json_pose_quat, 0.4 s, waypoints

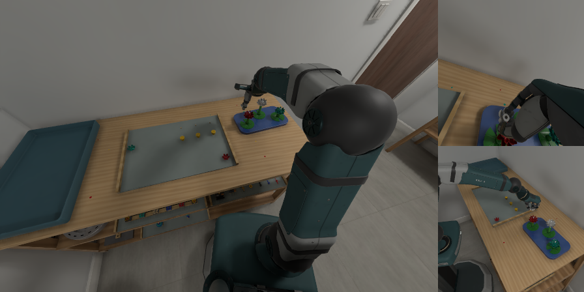R 636 115 154, 2 19 -98, 100 -10 0, 12, tips 16 27 124, 16 64 125, 6 45 62. Camera 14 181 615, 60 6 -80, 10 -99 0
{"arm": {"position": [0.636, 0.115, 0.154], "rotation": [0.066, -0.737, -0.669, -0.070], "gripper": 0.012, "thumb": [0.016, 0.027, 0.124], "index": [0.016, 0.064, 0.125], "middle": [0.006, 0.045, 0.062]}}

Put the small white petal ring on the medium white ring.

{"arm": {"position": [0.706, 0.033, 0.164], "rotation": [0.059, -0.781, -0.618, -0.075], "gripper": 0.000, "thumb": [0.016, 0.039, 0.121], "index": [0.017, 0.051, 0.122]}}
